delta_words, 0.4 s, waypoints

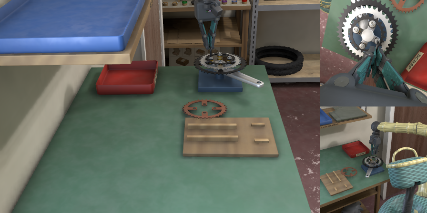R 140 530 1324, 4 100 -6, -100 3 -9, 4. Camera 667, -3 51 86, 100 6 0

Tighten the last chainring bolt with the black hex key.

R right 15 near 2 cw 22 tipright 1 close 4
